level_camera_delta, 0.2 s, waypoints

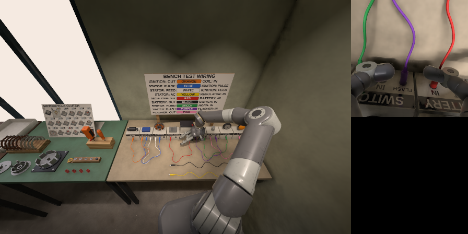R 171 863 643, -3 100 5, -99 -2 -13, 41, tips 0 -34 158, 30 124 157, 0 30 160, -30 124 157. Base. Camera 907, 0 68 73, 100 0 0

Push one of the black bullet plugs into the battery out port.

R499485491500495500499t500501500i500500500m500501500r500500500 B500500500
